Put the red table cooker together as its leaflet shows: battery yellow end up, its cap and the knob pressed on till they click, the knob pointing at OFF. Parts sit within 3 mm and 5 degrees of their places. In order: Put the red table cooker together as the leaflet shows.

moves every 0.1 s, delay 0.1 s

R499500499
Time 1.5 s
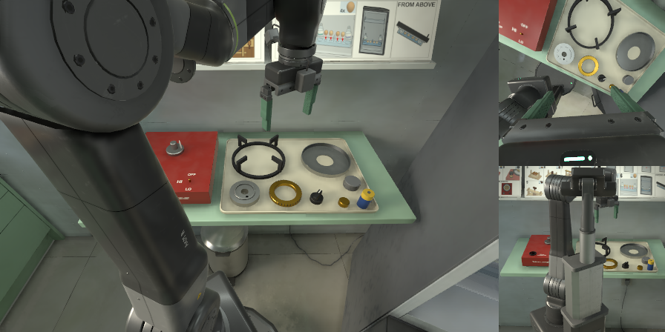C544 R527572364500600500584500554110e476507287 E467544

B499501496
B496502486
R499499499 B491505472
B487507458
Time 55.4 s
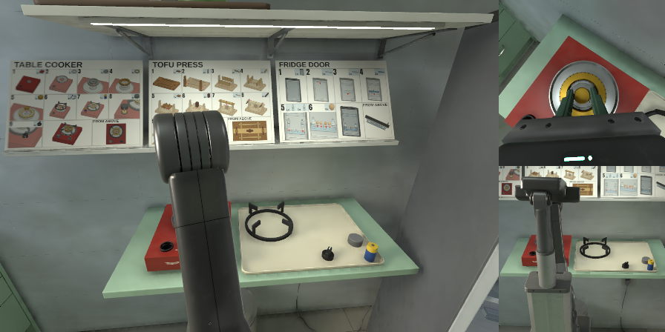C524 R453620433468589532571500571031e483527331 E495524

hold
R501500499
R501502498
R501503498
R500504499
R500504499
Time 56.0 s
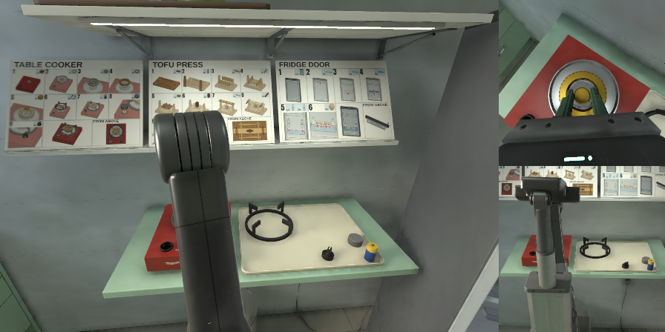C524 R453621433468589532571500571031e483527331 E495524

R500505499
R501505499
R501505499
R501504499
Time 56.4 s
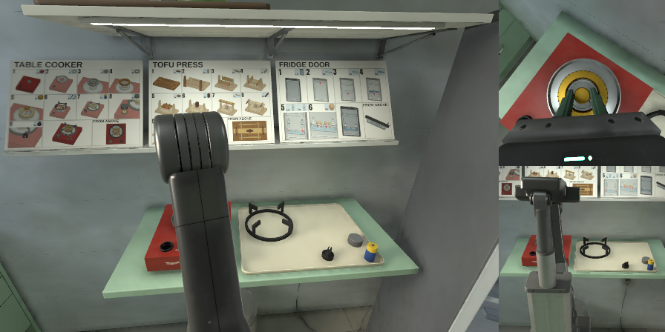C524 R453623433468589532571500571031e483527332 E495524

R500504499
R500504499
hold
R501500499
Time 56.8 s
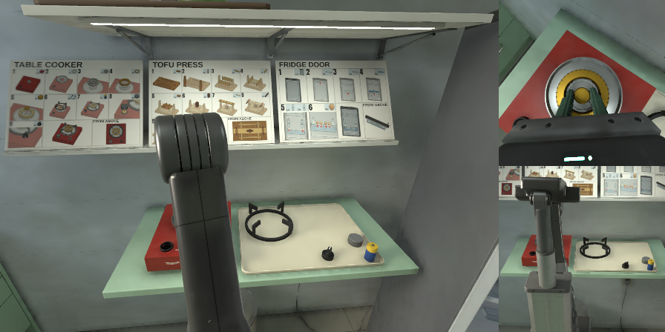C524 R453625433468589532571500571031e483528333 E495524

R501500499
hold
hold
R500500499500500500510
R500500499500500500508
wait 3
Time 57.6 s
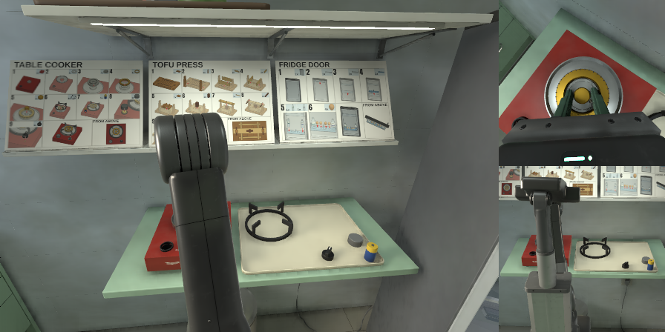C524 R453626433468589532571500571041e482528333 E495524

hold
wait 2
R501492499
R503485498
R513479497
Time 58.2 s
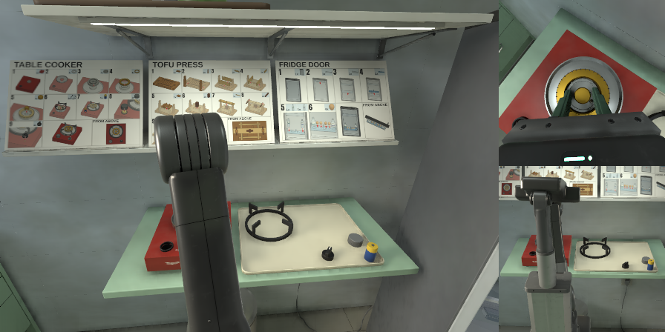C524 R453625433468589532571500571039e483528333 E495524

R524479497499500499518
R537485496498499498500
R546494495498498498500
R552503495497498497500
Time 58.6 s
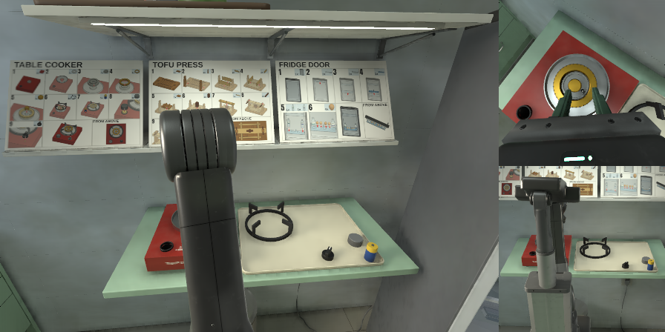C524 R462617432469590531570500571039e487525329 E495524

R552509494497498497500
R551514494497497497500
R550517494497497496500
R549518494497498496500
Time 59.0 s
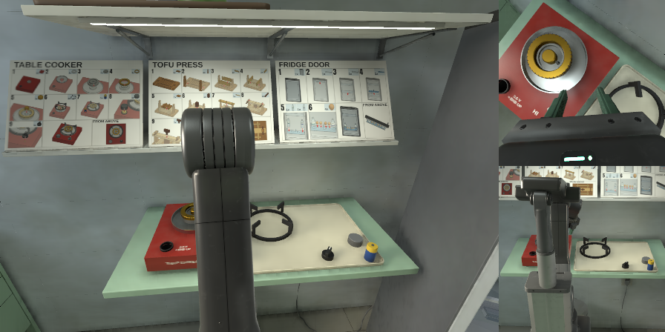C524 R484620430471592526568500574057e494525331 E495524

R546517494498498497500
R540514495499499498500
R532512496499499498500
R522508497
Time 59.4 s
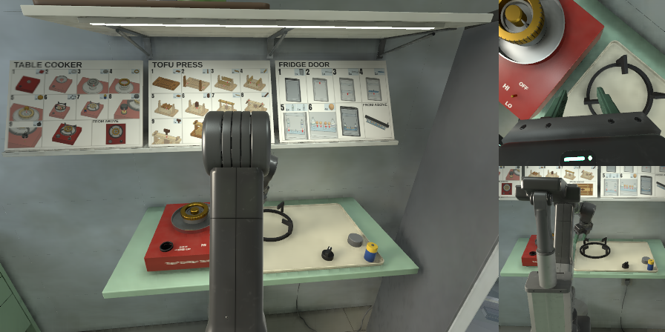C524 R504628428474594522565500576057e501527335 E495524

R514504498
R507501499
hold
R499500499
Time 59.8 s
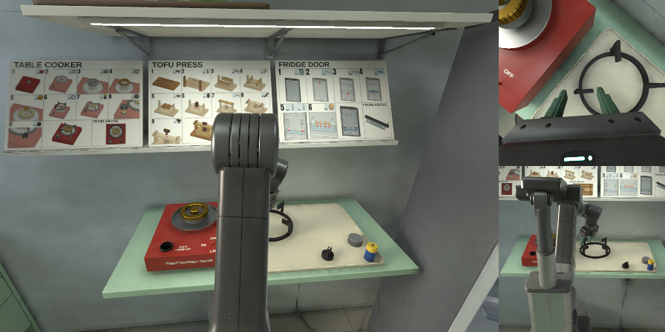C524 R511631427475595521565500576057e503528336 E495524

hold
R499500499
R500506500500501500500
R501513501
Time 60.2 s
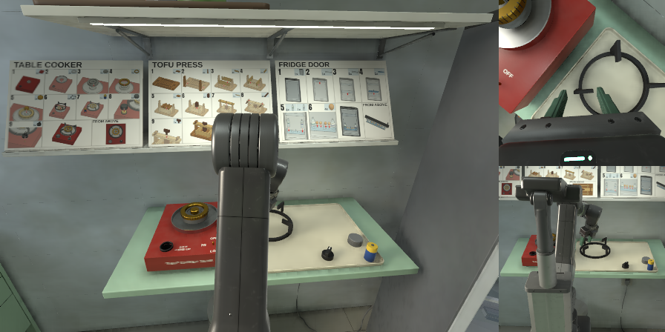C524 R511631427475595521565500576057e503528337 E495524

R501516500
R500516499
R500513499
R500509499
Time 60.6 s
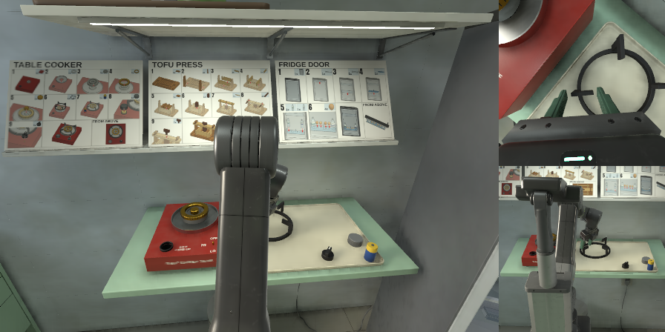C524 R511637427476595521566500575057e504530340 E495524

R500504499
hold
hold
R499499499500500500460
R500499499500500500460
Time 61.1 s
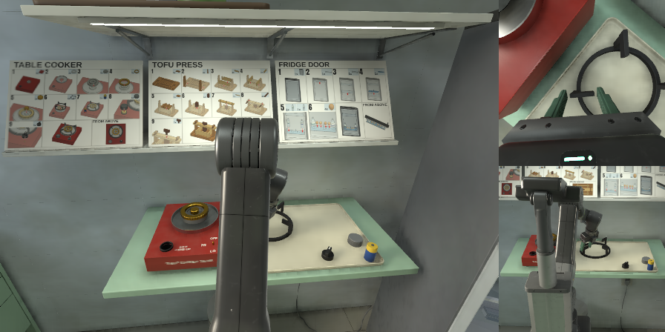C524 R511640427476595521566500575057e504531341 E495524

R500499499500500500460
hold
R499499499500500500490
R499499499500500500490
R499499499500500500490
hold
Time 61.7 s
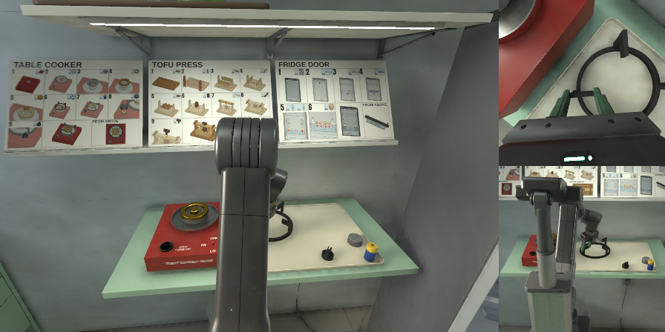C524 R511640427476595521566500575045e504531341 E495524

hold
R500499499
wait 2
R499491499
R497481499
R491468498
R482459495502501499500
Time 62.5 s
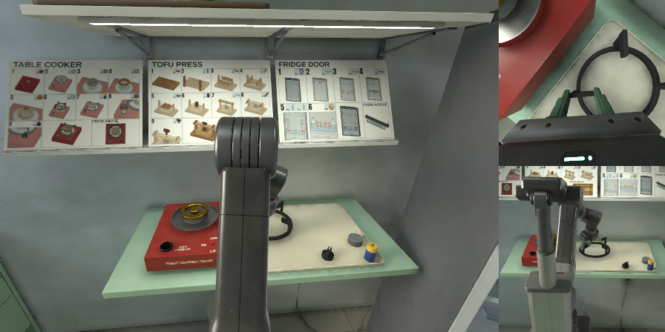C524 R510637427475595520566502575045e504530339 E495524

R473457493503502499500
R466461492
R460466492502500500500
R457470492
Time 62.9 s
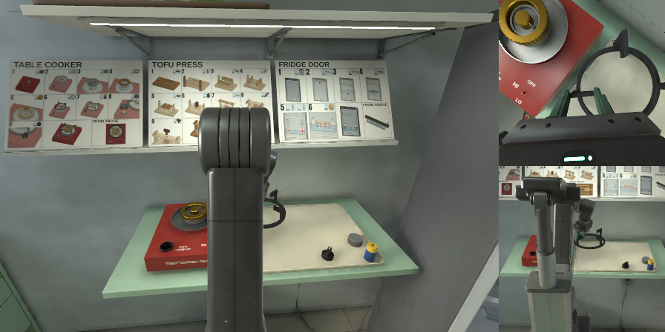C524 R500621425476595521568501574045e499525329 E495524

R455474492
R453478491502499500500
R451483491502498500500
R451487491502498500500
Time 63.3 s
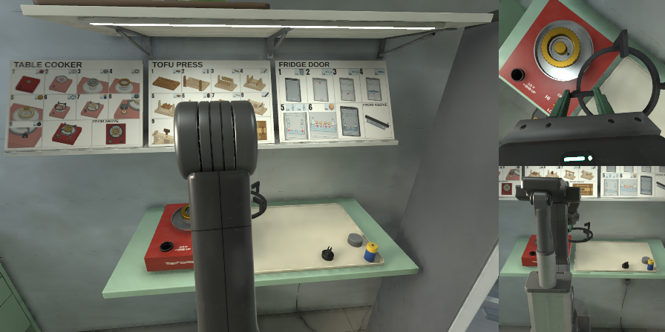C524 R480610421475594522567501574045e493521321 E495524

R450491492502498500500
R449495492502498500500
R451503493501498500500
R455510493500499499500
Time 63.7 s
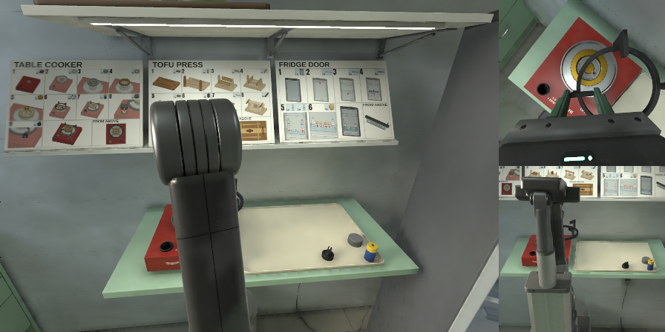C524 R459607418474594522565501576045e487521319 E495524

R465515494
R474517495
R485513497501500499500
R492509498
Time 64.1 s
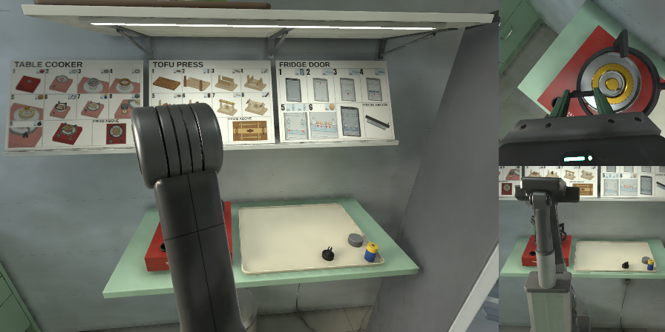C524 R442613416474594520565501576045e481523321 E495524

R498503499
R500499499
hold
R501497499502500499500
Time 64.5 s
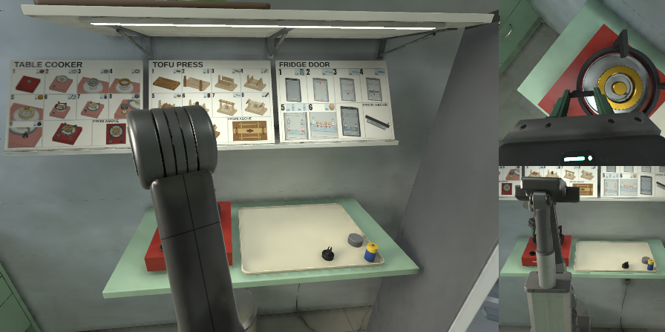C524 R440616416474595520565501576045e479524322 E495524

hold
R501498499502500499500
hold
hold
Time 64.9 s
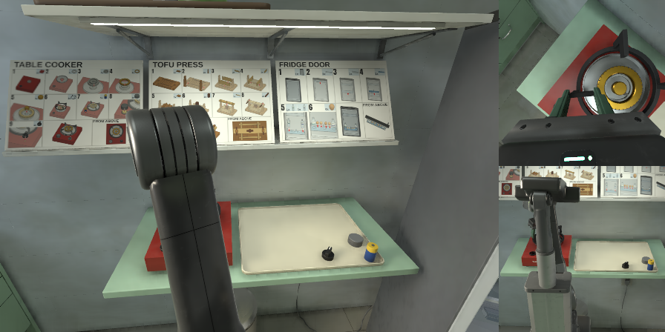C524 R440617416475595521565501576045e479524322 E495524

R502499500502500499500
R502500501
R502502501
R501503500501501499500
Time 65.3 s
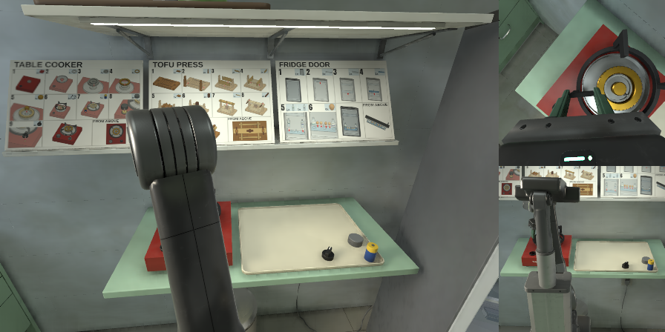C524 R440617416475594521565500576045e479524322 E495524

R501503499
R501503499
R502503499
R501503499
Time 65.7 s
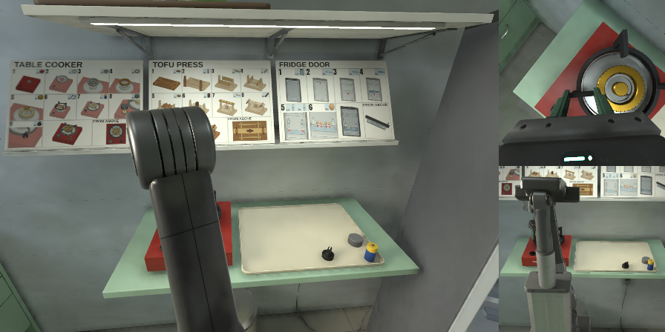C524 R440620416475595521565500576045e479524323 E495524

R501503499
R501503499
R501503499
R501503499
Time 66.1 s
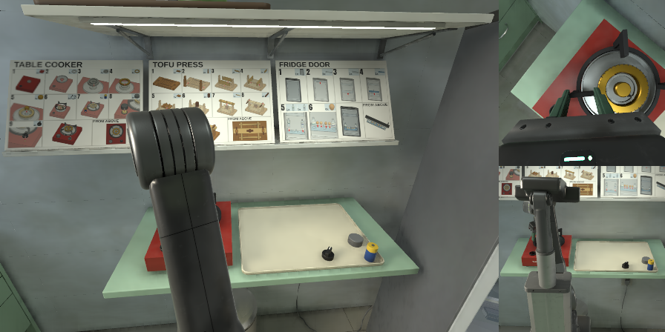C524 R440622416475595521565500576045e478525324 E495524

R502502499
R502500499
hold
hold
R501498499
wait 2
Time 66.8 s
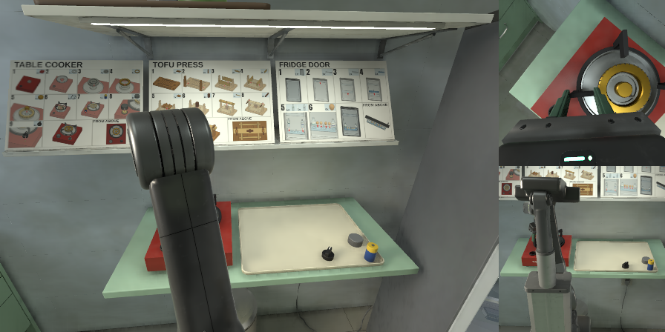C524 R440623416475595521565500576045e478525325 E495524

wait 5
R501499499500500500510
R501499499500500500509
hold
hold
hold
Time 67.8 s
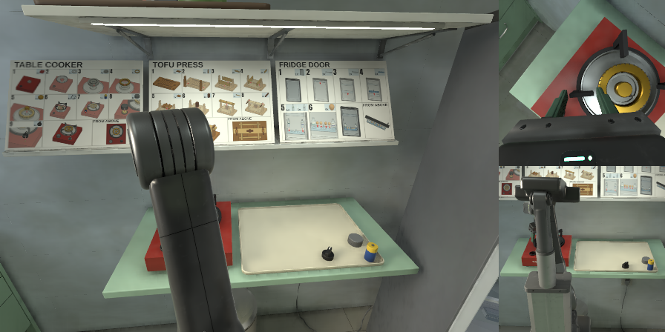C524 R440623416475595521565500576054e478525325 E495524

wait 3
R501493499
R502485500
R509477499500501500500
R518474497500502499491
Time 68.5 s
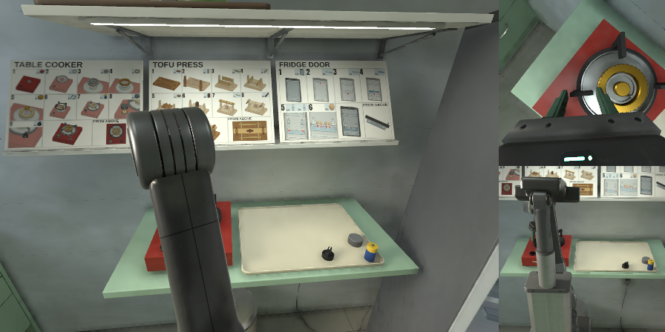C524 R440621417475595521565500576054e478524324 E495524

R534477496499504498500
R547483495498506498500
R554490494498507498500
R556494493498508498500
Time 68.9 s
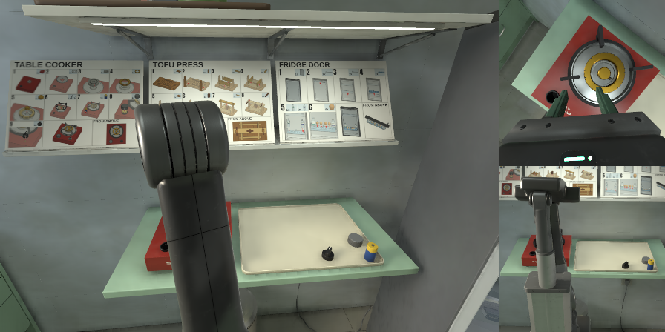C524 R453611415478595521570500572054e485521318 E495524

R556499493497508498500
R556501493497508497500
R556504493497508497500
R556506494498508497500
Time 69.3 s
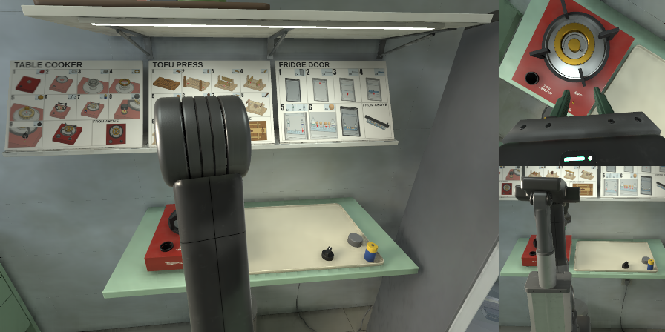C524 R477611412483597520577500563045e492519315 E495524

R555508494498508498500
R554509493497508498500
R555509493497508497500
R555510493497508497500
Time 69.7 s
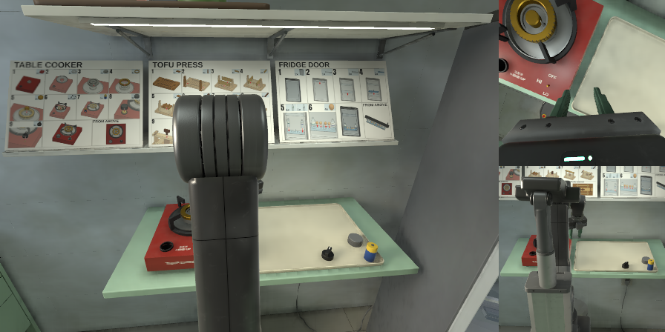C524 R501614410488598518584501554045e497519315 E495524

R555509493497508498500
R555509493497508498500
R554509493497508498500
R554509493497508498500
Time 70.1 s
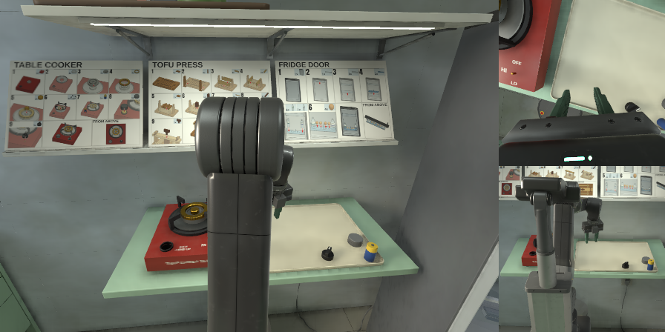C524 R524618407493599515590500543045e503520318 E495524

R554508494497508498500
R554508493497507498500
R554508493497508498500
R554508493497508498500
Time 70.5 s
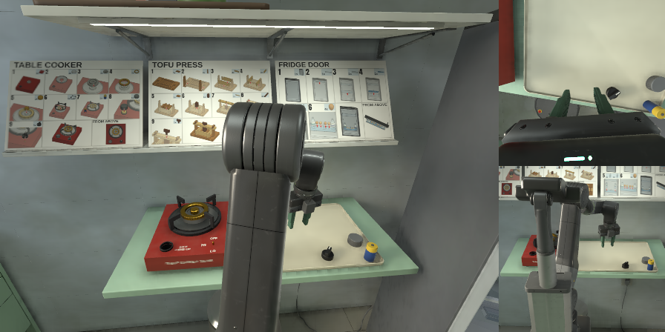C524 R548622404496599511595500533045e511523324 E495524

R554508493497508499500
R554509493496508499500
R553509493496508498500
R553508493496508498500
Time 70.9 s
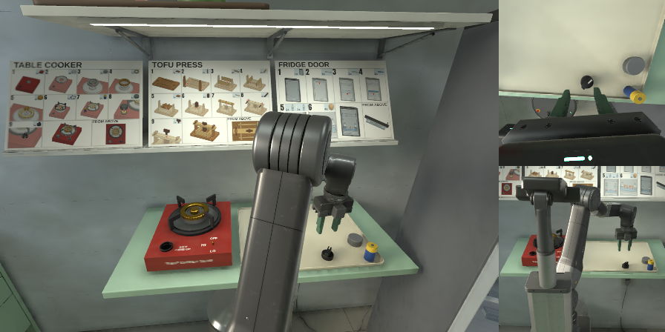C524 R571626401498600506598501521045e522528331 E495524

R552508493497507499500
R551508493498506499500
R544506493499504499500
R536505495499502499500
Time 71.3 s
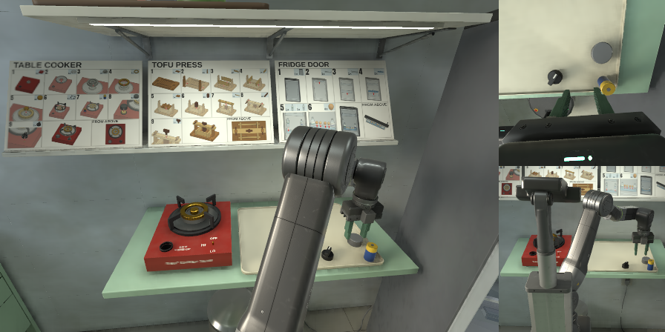C524 R594630399499600501599500511045e534535337 E495524

R525503496
R516502498
R507500498
hold
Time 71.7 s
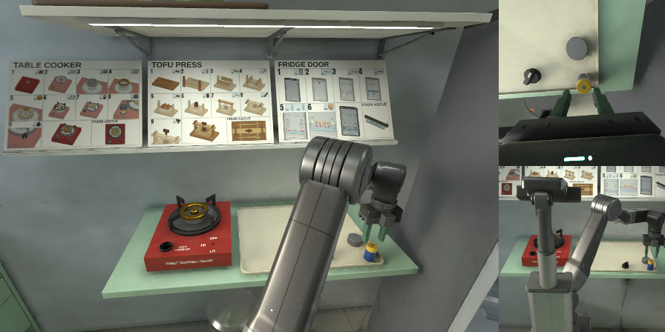C524 R606632397500600500600500509045e541540339 E495524

hold
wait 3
R497498499
hold
hold
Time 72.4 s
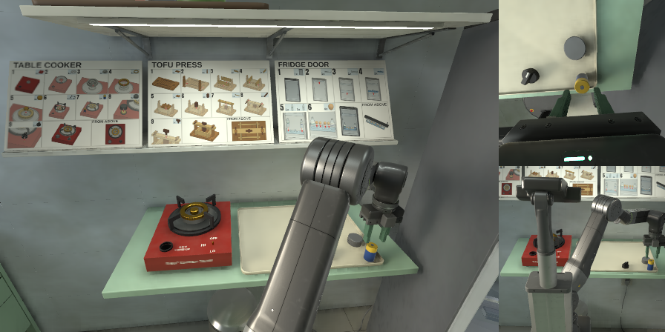C524 R606632397500600500600500509045e541540339 E495524

hold
R500505500
R501511501
R501514500
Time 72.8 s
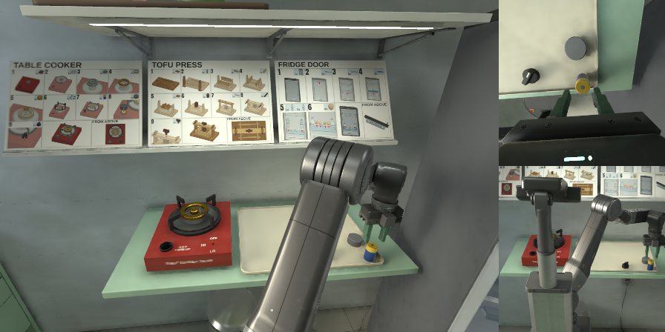C524 R606632397500600500600500509045e542540339 E495524

R500513499
R499510499
R499506500
R499502499
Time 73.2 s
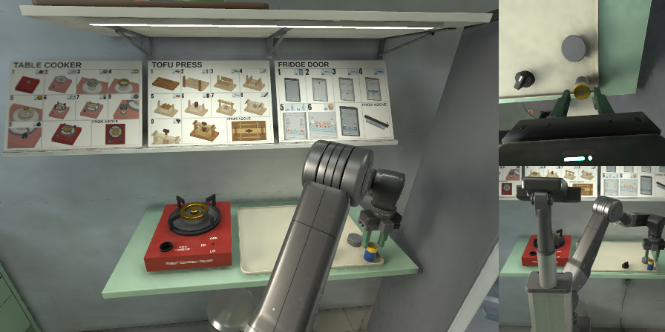C524 R607638397500600500600500509045e543542341 E495524

R499500499
hold
R499499499500501500460
R499499499500501500460
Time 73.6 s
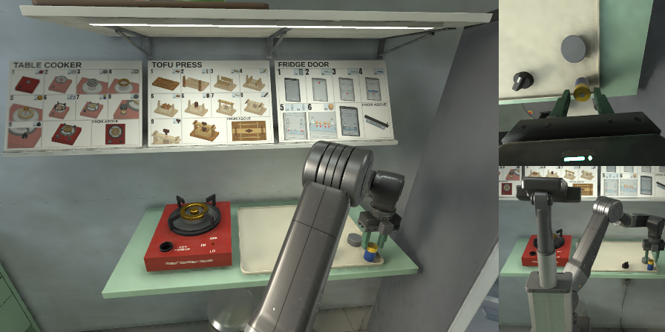C524 R607639398500600500600500509045e543543341 E495524

R499499499500500500460
hold
R499499499500500500461
hold
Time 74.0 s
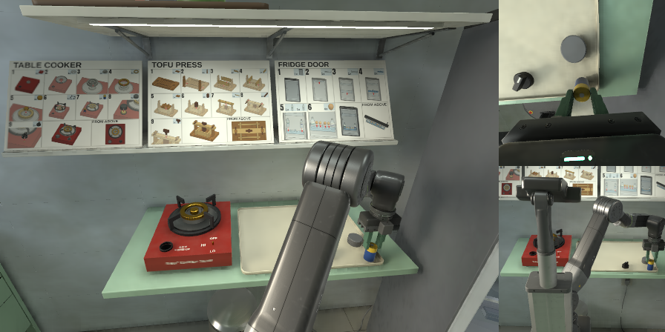C524 R607639398500600500600500508032e543543341 E495524

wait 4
R498490499
R494481499
R480474499
R466472498
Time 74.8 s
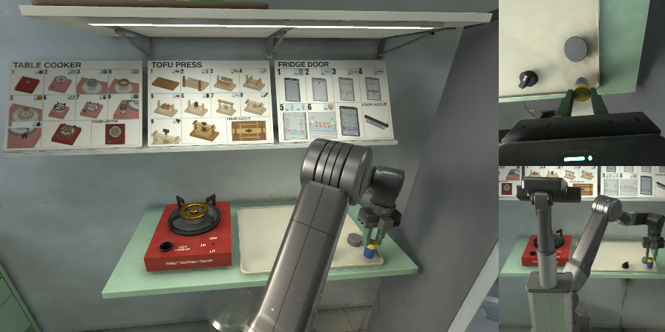C524 R605634398500600500600500508032e542541340 E495524

R455474497
R450480497
R448485498
R447487498
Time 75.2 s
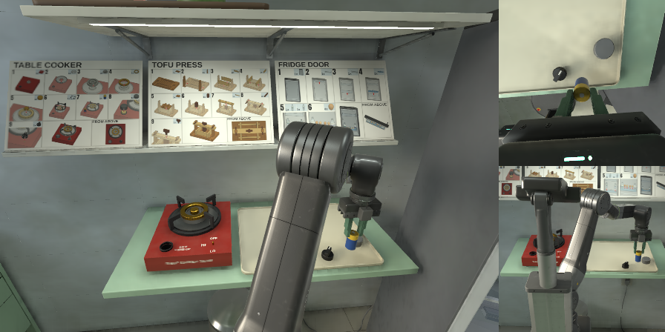C524 R586625397501600500600499508032e530532334 E495524

R446489498
R445490498
R445492498
R445493497
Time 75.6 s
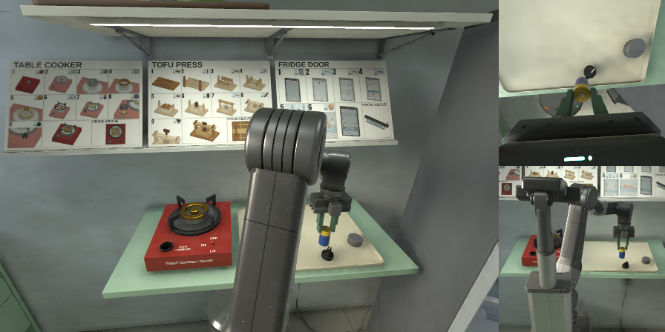C524 R563621397501600500600499508032e518525327 E495524

R446495497
R446495498
R446495498
R445496498
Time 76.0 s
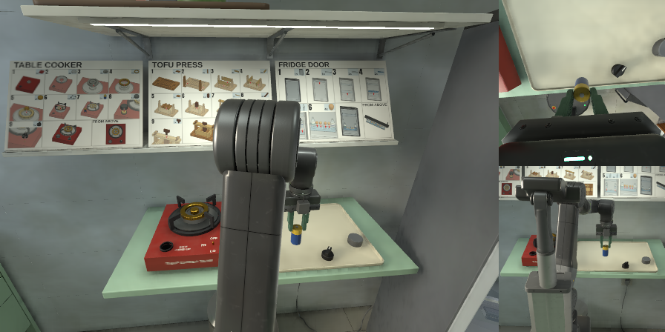C524 R540619396501600500600499508032e508521320 E495524

R445496498
R445496498
R446495497
R446495497
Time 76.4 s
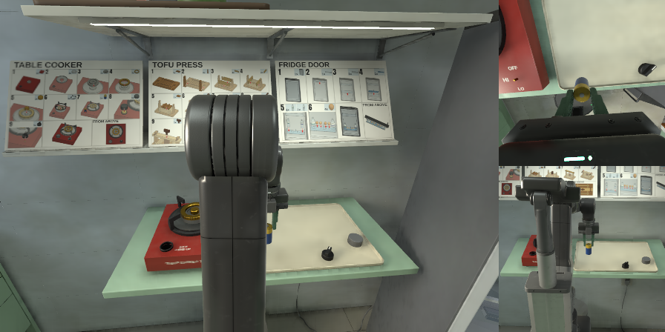C524 R516618396501600500600499508032e500519315 E495524

R446495498
R446496498
R446496498
R446495498
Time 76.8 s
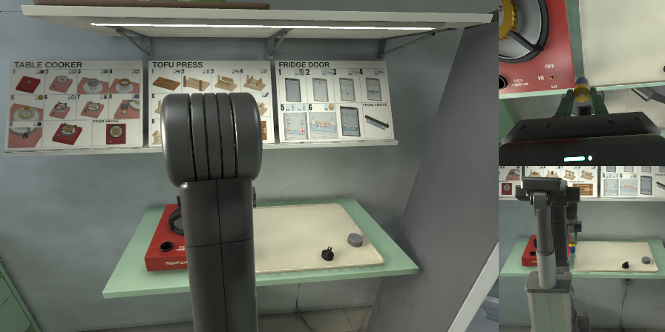C524 R493616395501600500600499508032e494518312 E495524

R446496498
R446497498
R446498499
R446499499
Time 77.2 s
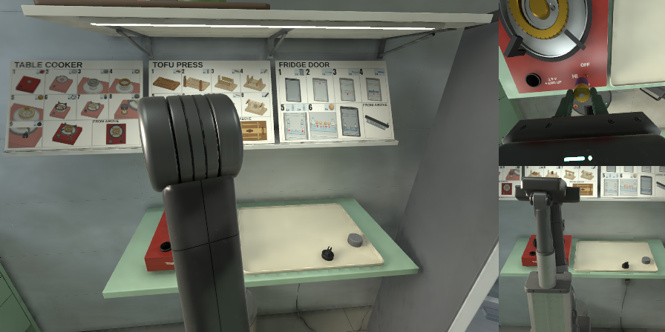C524 R470615395501600500600499508032e488519312 E495524

R447501499
R449503499
R456506499
R465508499
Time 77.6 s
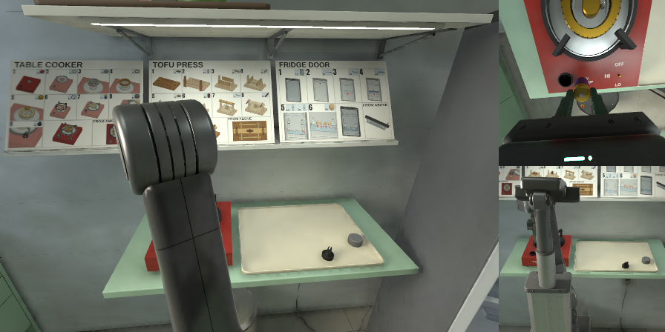C524 R447616395501600500600499508032e480521315 E495524

R477508499
R486505499
R494503499
hold
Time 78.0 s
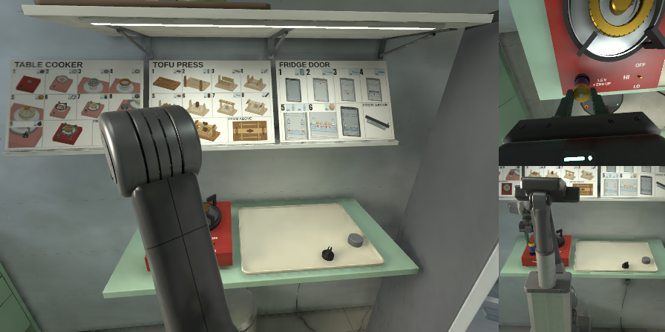C524 R438619395500600500600500508032e474523318 E495524

hold
hold
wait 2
R503499499
hold
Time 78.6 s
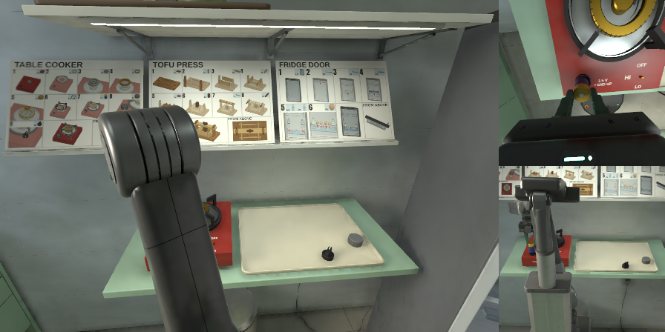C524 R438619395500600500600500508032e474523318 E495524

hold
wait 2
R502501499
R502502499
R502504499
